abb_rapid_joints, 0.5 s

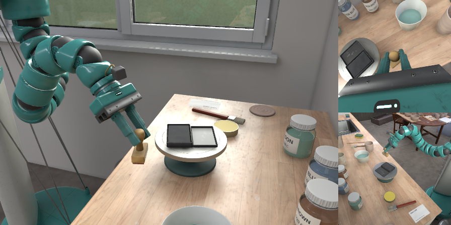R joints 62 17 28 27 64 -36 13, 337 -780 156, 39 -56 -73, -82 -57 0, 26. Torso joints 646. Camera 199 -1341 501, 31 84 -44, 94 -35 0
MoveAbsJ [62.0,16.8,27.9,27.4,64.2,-35.5,13.1], vmax, fine, tool0;
g_MoveTo 25.7;
Set_torso [645.9];

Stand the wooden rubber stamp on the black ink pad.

MoveAbsJ [47.5,18.0,30.6,28.3,62.6,-37.7,25.1], vmax, fine, tool0;
g_MoveTo 0.0;
Set_torso [638.5];
